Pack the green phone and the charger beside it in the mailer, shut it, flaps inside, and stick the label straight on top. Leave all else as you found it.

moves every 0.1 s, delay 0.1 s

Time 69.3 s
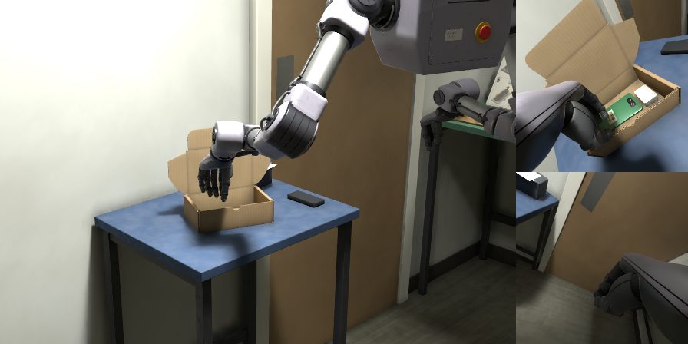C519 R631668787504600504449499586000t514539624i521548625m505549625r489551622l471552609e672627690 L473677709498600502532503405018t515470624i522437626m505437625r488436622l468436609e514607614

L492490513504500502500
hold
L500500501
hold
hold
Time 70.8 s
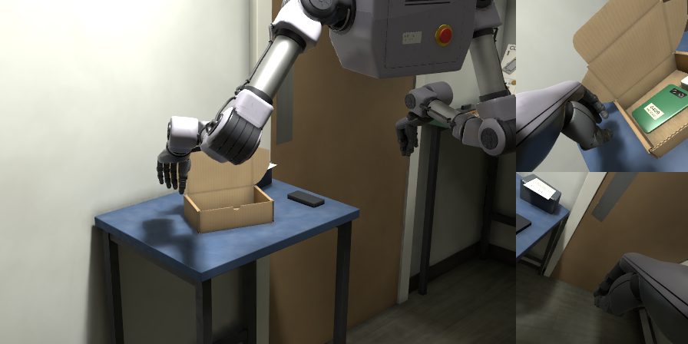C519 R607668773504600504452499588000t514539624i521549625m505549625r489551622l471552609e644626674 L443672708496600508528509404018t515470624i522437626m505437625r488436622l468436609e482609608

B504571488
B504570488
B504569488
B504568488
B503565489
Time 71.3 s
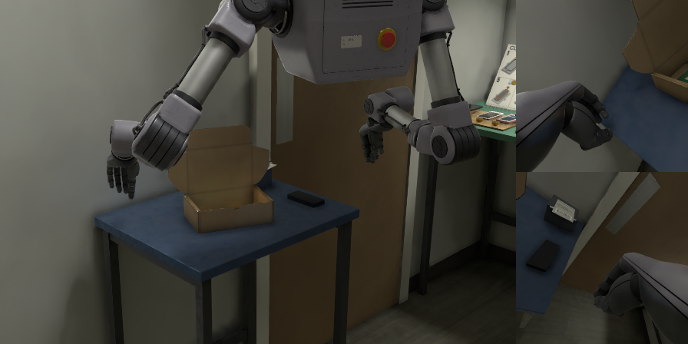C519 R578668757505600504456499590000t514539624i521548625m505549625r489551622l471552609e610626657 L411673699497600508524509403018t515470624i522437626m505437625r488436622l468436609e445609598

B503560490
B503553491
B502548491
B502539493
B502530495
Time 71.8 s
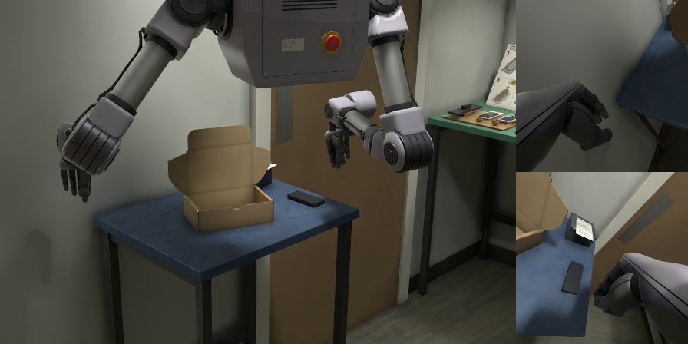C519 R554668746505600504459498591000t514539624i521548625m505549625r489551622l471552609e581627644 L385672694497600508521509403018t515470624i522437626m505437625r488436622l468436609e414609591

B501521496
B500512498
hold
Ri500503500
hold
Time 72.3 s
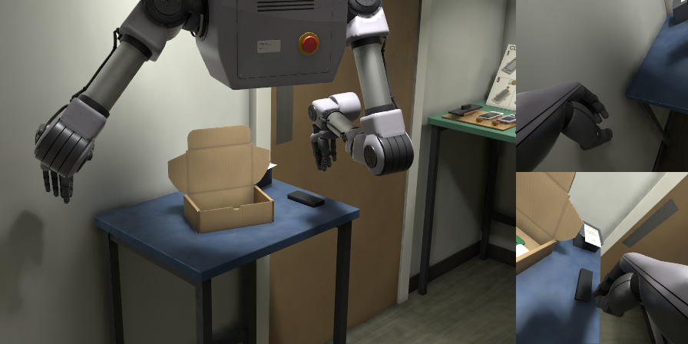C519 R543668741505600504461499592000t514539624i521548625m505549625r489551622l471552609e571627640 L374672692497600508519509402018t515470624i522437626m505437625r488436622l468436609e404608588

hold
hold
R491493499499500507500 L509499503501499493500
R483485498499499514500i500502500 L518498506502497486500
R479482497498499517500 L521497507503497484500
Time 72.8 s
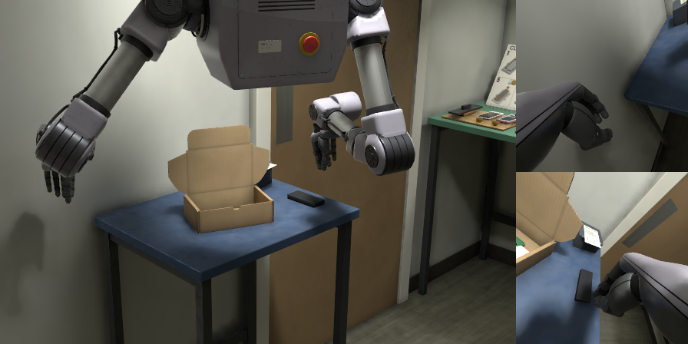C519 R542667741501600503461497592000t514539624i521549625m505549625r489551622l471552609e572626640 L376672692501600509520508402018t515470624i522437626m505437625r488436622l468436609e404608589

R478482495497498518500 L522497506503497483500
R476482494496498518500 L521497505502497483500
R476482493495498518500 L521497506501497483500
R476482492494497518500 L521497506501498483500
R476482491493496517500 L522496506502498483500
